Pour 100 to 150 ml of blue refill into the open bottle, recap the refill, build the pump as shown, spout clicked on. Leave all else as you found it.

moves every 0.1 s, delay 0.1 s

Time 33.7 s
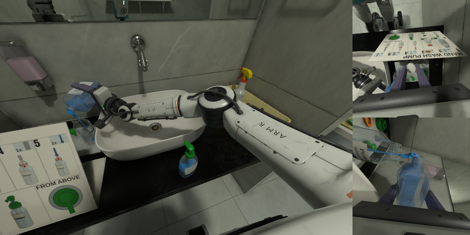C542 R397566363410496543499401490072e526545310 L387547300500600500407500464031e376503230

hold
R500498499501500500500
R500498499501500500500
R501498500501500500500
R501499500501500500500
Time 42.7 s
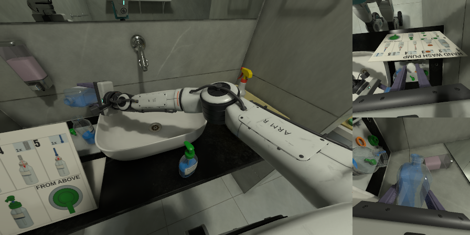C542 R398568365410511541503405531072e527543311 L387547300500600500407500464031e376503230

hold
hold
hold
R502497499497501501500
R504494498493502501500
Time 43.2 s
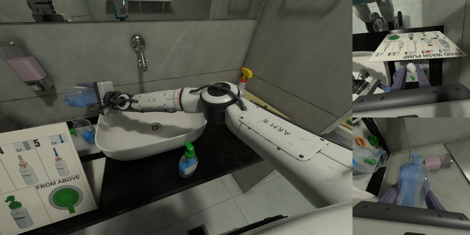C542 R398568365410511541503405531072e527543311 L387547300500600500407500464031e376503230

R507490497487503501500
R511487495482504502500
R514486493480505503500
R515486491478506503500
R516487490478506504500
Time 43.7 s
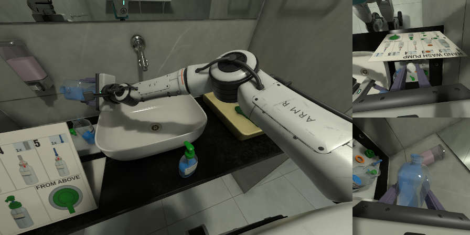C542 R403562362412520543511419558072e530527311 L387547300500600500407500464031e376503230

R517487488478507504500
R518488487478507505500
R519488486479507506500
R520491484479507507500
R520491482479508507500
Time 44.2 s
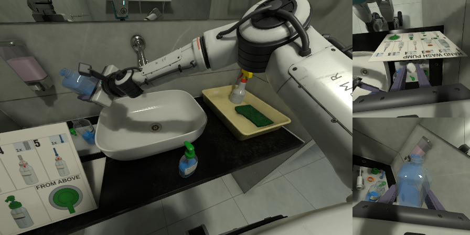C542 R413556355415530544527452584072e537509309 L387547300500600500407500464031e376503230

R521491481480509508500
R522490480481509508500
R524491479482509508500
R524491479485510508500
R519493484490508506500
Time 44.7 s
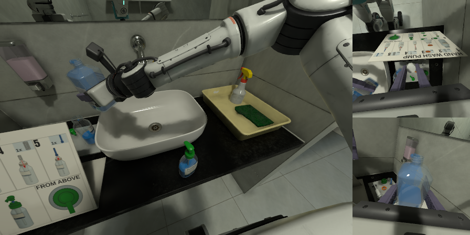C542 R426552344419534547547490588072e549501308 L387547300500600500407500464031e376503230

R512495489494505504500
R505496495497502502500
R501498498
hold
hold
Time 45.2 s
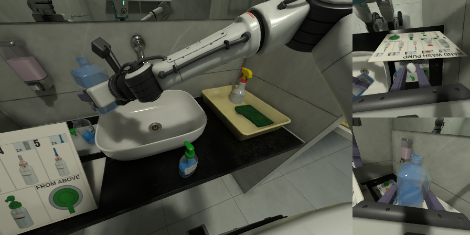C542 R431550340420534550553500585072e555500308 L387547300500600500407500464031e376503230

hold
hold
hold
hold
hold
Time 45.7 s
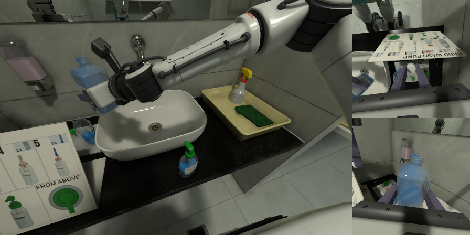C542 R431550340420534550553500585072e555500308 L387547300500600500407500464031e376503230

B496500499
B487500497
B474500495
B461500493
B451500491
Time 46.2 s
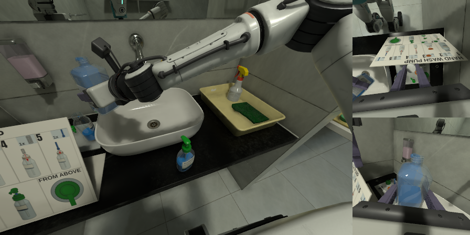C542 R431551340420534550553500585072e555500307 L387547300500600499407500464031e376503229

B444501489
B440501488
B439501488
B442501488
B448500489
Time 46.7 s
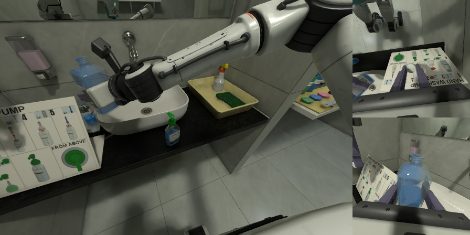C541 R431550340420534550553500585072e553500311 L387547300500600500407500464031e375503233

B456500491
B467500494
B480500496
hold
hold
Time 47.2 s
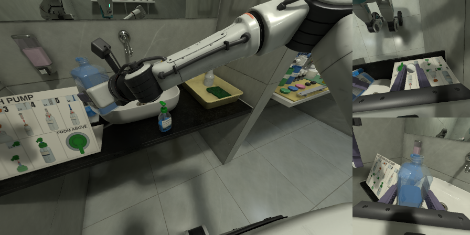C541 R431550340420534550553499585072e554500309 L387547300500600500407500464031e376503230

hold
hold
hold
R500499500
hold
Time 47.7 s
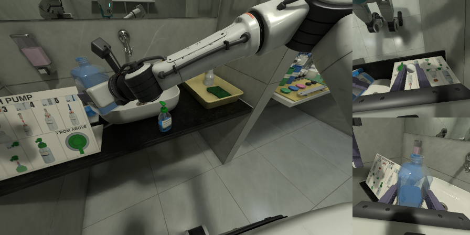C542 R431550340420534550553500585072e555500308 L387547300500600500407500464031e376503230

hold
R496501493500499500500
R492503485500498500500
R485506473500497500500
R480509464500496500500
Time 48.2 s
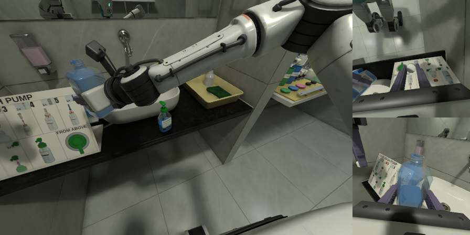C542 R428551336419534548551499586072e553501308 L387547300500600500407500464031e376503230

R478513460500495500500
R478517462500495500500
R482526467500495500500
R485534473500494500500 L502500500500498500500
R488541478499494500500 L508500500500490500500
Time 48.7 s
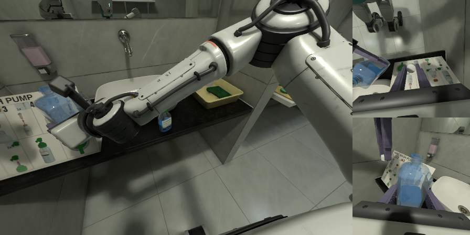C542 R417562316415534541543499590072e540507309 L388547300500600500407500464031e376503230

R490544481500495500500 L515500501500481500500
R492544483500495500500 L524500502500468500500
R492541484500495500500 L532500503500457500500
R494531488500496500500 L536501503500452500500e511484505
R496519491 L537502502500450500500e513482505
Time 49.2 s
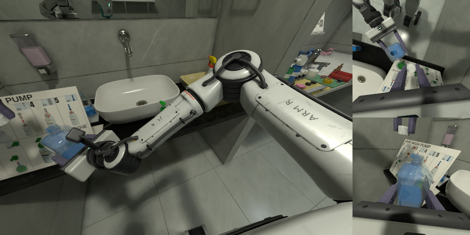C542 R411586306412534533534499594072e532527312 L400548301500600500441500419031e378500231

R499508496 L536504502500450499500e513484506
L533507503500454499500
R500499500500499500500 L525511502500465499500
L517515501500476500500
L508514500500488499500
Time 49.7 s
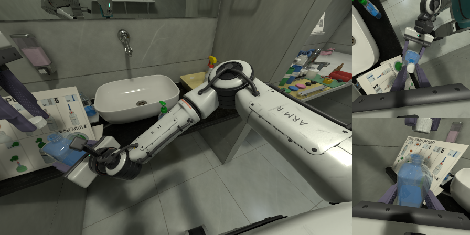C542 R410589305411534531533500594072e530532312 L417552302500600500517500401031e385492234

L503511500500496499500
L500506500
hold
hold
hold
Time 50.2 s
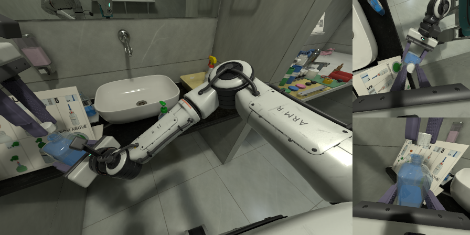C542 R410589305411534531533500594072e531532312 L418556302500600500524500403031e385493235

hold
R500500501
hold
hold
hold
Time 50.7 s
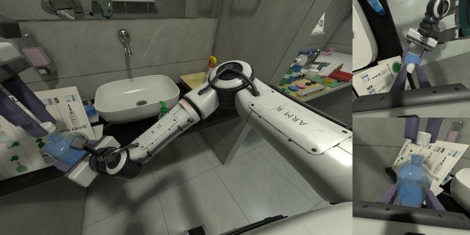C542 R410589305411534531533500595072e531532312 L418556302500600500524500403031e385493235

L500503500
L500506500
L500510500
L500512500
L500511500
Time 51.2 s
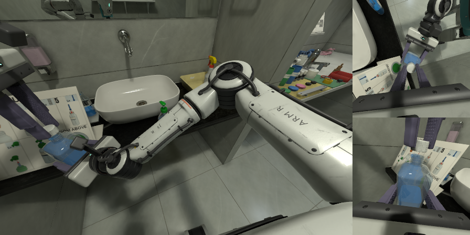C542 R410589305411534531533500594072e531532312 L418559302500600500524499403031e384494235

L500508500
L500506500
L500504500
hold
hold
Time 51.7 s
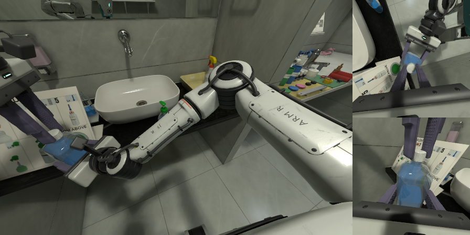C542 R410589305411534531533500594072e531532312 L418563302500600500524500403031e383495236

hold
L500500500500504501500
L500501500500512501500
L501502500500523500500
L500502499500535499500
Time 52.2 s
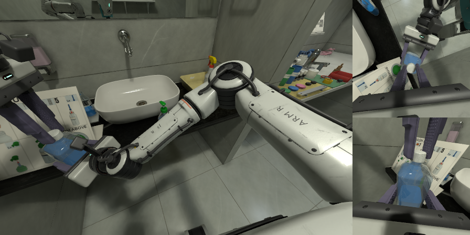C542 R410589305411534531533500594072e531532312 L418563302500600500511500401031e383496236

L500502499500543500500
L500502499500545500500
L500503500499545500500
L500502500499546500500
R500498501500500500500 L500501499500546500500
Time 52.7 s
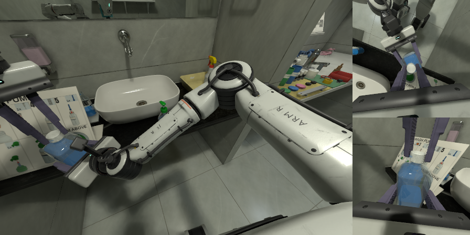C542 R410590305411534531533500594072e530532312 L418564303500600500441500419031e380501238

L500502499500546500500
L500502499499546500500
L500502499499546500500
L500502499499546500500
L500503499499546500500
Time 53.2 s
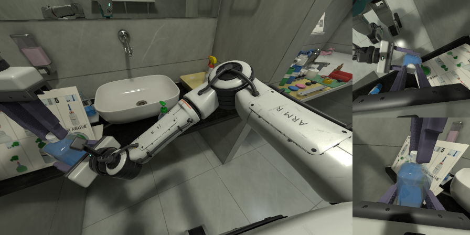C542 R410590305411534531533499594072e530532312 L418564303500600501400500503031e378506239

L500503499499546500500
L500502499499546500500
L500502499500546500500
L500503499500546500500
L500503499499546501500
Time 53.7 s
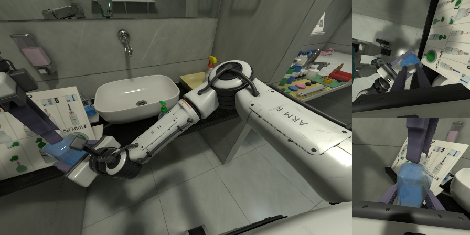C542 R410590305411534531533499594072e530532312 L418564303500600501432500573031e377511241

L500502499499545501500
L500502499499546500500
L500503499499546500500
L500503499499546500500
L500503499499546500500
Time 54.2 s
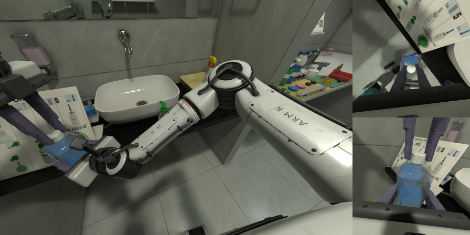C542 R410590305411534531533499594072e530532312 L418564303500600501522499598031e376515243

L500502499500546500500
L500502499500546500500
L500502499499546500500
L500503499499546500500
L500502499499545500500
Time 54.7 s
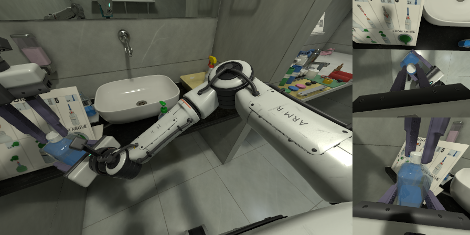C542 R410590305411534531533499594072e530532312 L418564302500600501589500545031e375519244

L500502499499541500500
L500502500499530500500
L500503500500519500500
hold
L501502499499502500500
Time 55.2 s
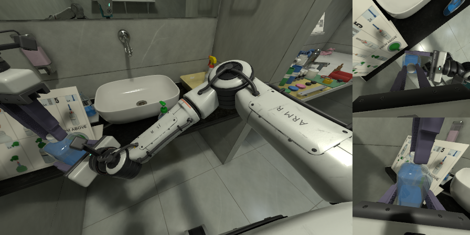C542 R410590305412535531533499594072e530532312 L418564303500600501599500489031e375521245

hold
hold
L500500500500500500510
hold
hold
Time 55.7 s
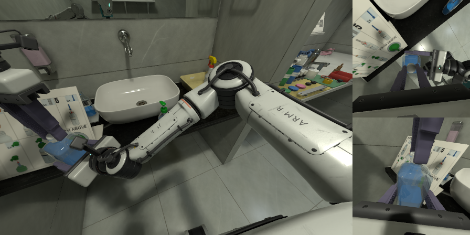C542 R410589305411534531533499594072e530532312 L418564303500600501599500488031e375521245

hold
hold
hold
L500500500500496500500
L500501499500489500500e500492496
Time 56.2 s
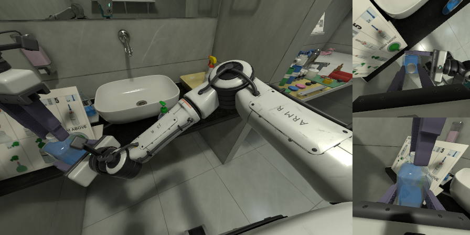C542 R410589305411534531533500594072e531532312 L418564303500600500599500489041e375521245

L500502499500479500500
L501500500500465500500
L500500500500454500500e501494498
L500500500500449500500
L500499500500447500500
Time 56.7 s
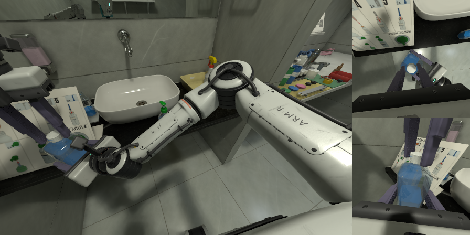C542 R410590305411534531533500594072e531532312 L418565302499600500588500548041e375518244

L500499500500447500500e501493497
L500500500500447500500
L501499500501446500500
L501500500501446500500
L500500500500446499500e500493496
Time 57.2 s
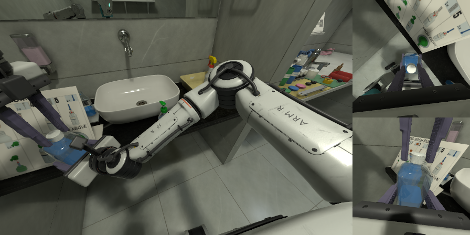C542 R410589305411534531533500594072e531532312 L418565302499600500504500600041e376515243

L500499500500446499500
L500499500500447500500
L500500499500447500500
L500500500500446500500e502492496
L500500500500446500500
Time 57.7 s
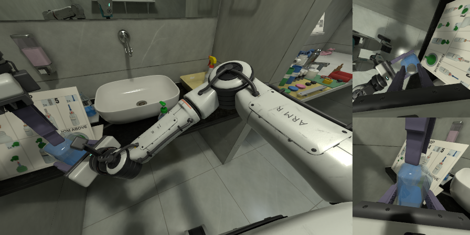C542 R410590305411534531533500594072e531532312 L418565302500600500417500555041e376512242

L500499500500447501500
L500499500500447500500
L500500500501446500500e502492496
L500500500501446500500
L501499500500447500500
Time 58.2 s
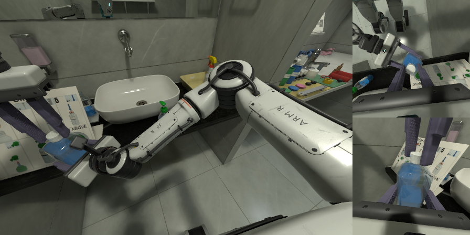C542 R410589305411534531533500594072e531532312 L418564302500600500410500457041e377508240

L501499500500447500500
L500500500500446500500e503490497
L500500499500447500500
L500499500500449500500
L500500500500456500500
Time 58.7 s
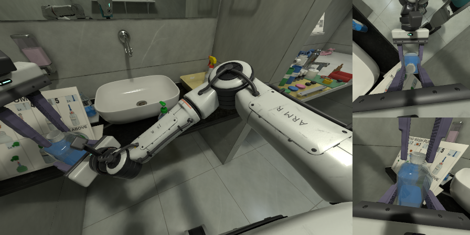C542 R410590305411534531533500594072e531532312 L418565302500600500479500402041e379504238

L500500500499468500500
L500500500499481500500
L500500500500491500500
hold
hold
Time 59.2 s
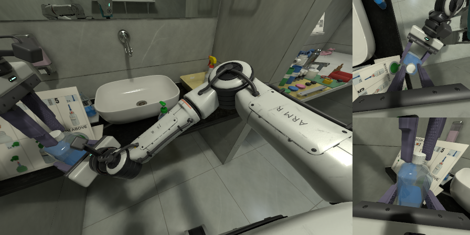C542 R410590305411534531533500594072e531532312 L418565302500600500532500405041e380502238

hold
L500499500500501500460
hold
hold
hold
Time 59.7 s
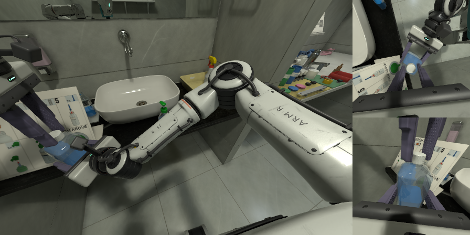C542 R410590305411534531533500594072e531532312 L418565302500600500531500405041e380502238

hold
hold
L500501499
L500502499
R500499500 L500503499
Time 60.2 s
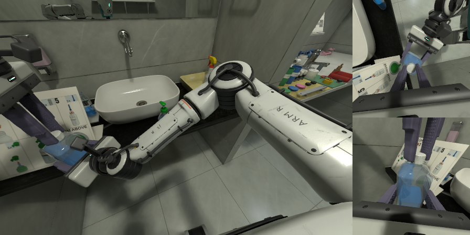C542 R410590305411534531533499594072e531532312 L418565302500600500531500405031e380502238

L500504500
hold
hold
hold
hold
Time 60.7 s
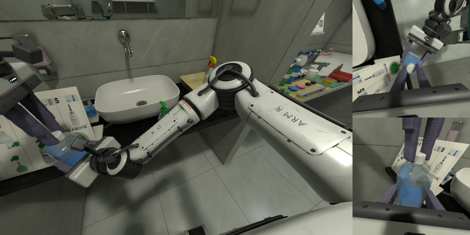C542 R410590305411534531533499594072e530532312 L418565303500600500531500405031e379502238

hold
hold
L500503499500503500500
L500503499500510500500
L500503499499520500500
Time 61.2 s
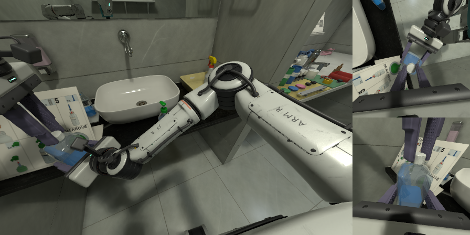C542 R410590305411534531533499594072e530532312 L418565303500600500530500404031e379502238

L500503500499533500500
L500503500500543500500
L500503499500546500500
L500503499499547500500
L500502499499547499500
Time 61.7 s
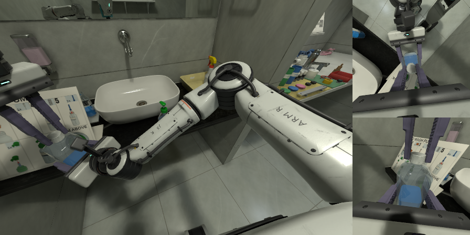C542 R410590305411534531533499594072e530532312 L418565303499600500459500409031e378506239

L500502499499547499500
L500503499500547500500
L501503499499547500500
L500502499499547499500
L500502499499548499500
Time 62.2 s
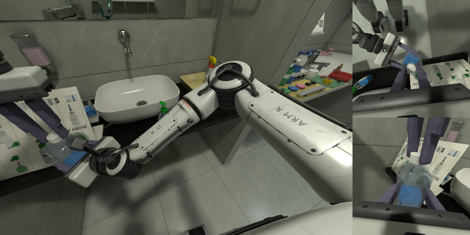C542 R410590305411534531533499594072e530532312 L418565303499600500403499475031e377510241

L500502499499547500500
L500503499499546500500
L500503499499546499500
L500502499499541499500
L500502499499536500500
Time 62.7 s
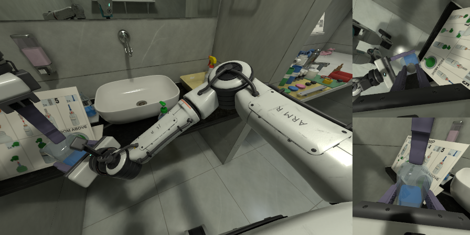C542 R410590305412535531533499594072e530532312 L418565303500600501418499558031e376514242

L500502499499532500500
L500503498498530500500
L500503498498523500500
R500499500500500500500 L500500500500498500500
hold
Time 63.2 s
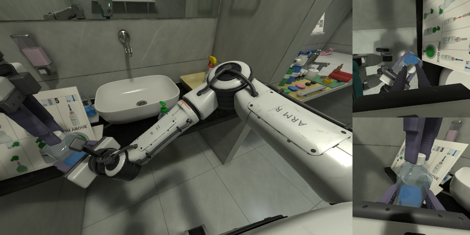C542 R410590305412535532534500594072e530532312 L418565303500600501453499588031e375517243

hold
hold
hold
L500500500500498500521
R501499500500502500500
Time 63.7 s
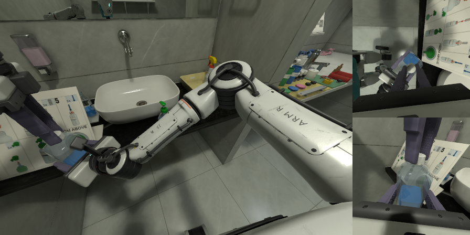C542 R410590305411535531533500594072e530532312 L418565303500600501447499585031e375517243

hold
hold
R500500499500501500500
L500496500
R501500502500501500500 L500491499
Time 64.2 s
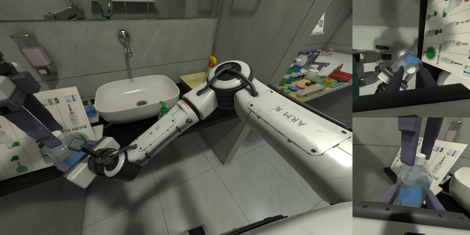C542 R410590305412534533535500594072e530532312 L418565303500600501446499584052e375517243

R508500510500506500500 L497482499500501500500
R516500521500512500500 L491474499e503487496
R525501534500520500500 L480469497499502500500e503479489
R532503546500526500500 L469467494499504500500e502476481
R534507551500529500500 L459472493500505499500e500479477
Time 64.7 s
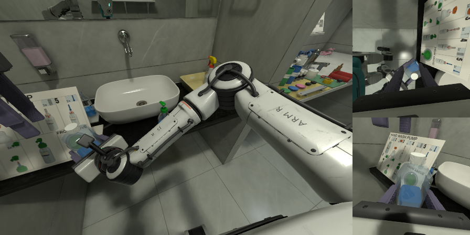C542 R419590317422534553556500583072e530532312 L411552302500600500448500586052e376511241

R534510552500529500500 L452479492500506500500e499484477
R529513550500524500500 L450486492500506500500e498490480
R523514548500518500500 L451492492500505501500e497497485
R515512538500510500500 L461497494500504501500e498497490
R508511525500504500500 L474499496500503501500e499498494
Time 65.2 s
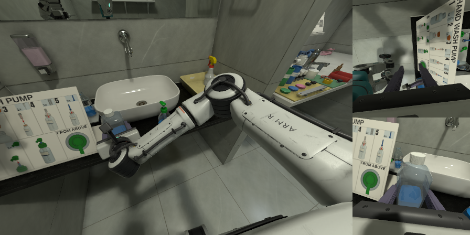C542 R434597344452534581586500551072e530538312 L386543298501600500457501590052e375504229

R503508513 L487499498e500499498
R500506504
R499503500
R499502499
R500500500500499500500
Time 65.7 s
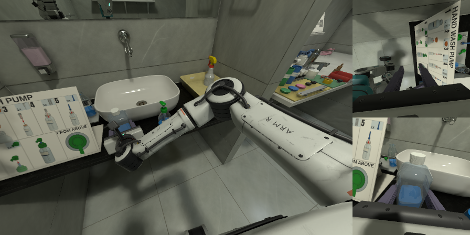C542 R435600349453534581587500550072e531541313 L381543297500600500459500591052e375503227

R500500500
hold
hold
R500501500500500500524
hold
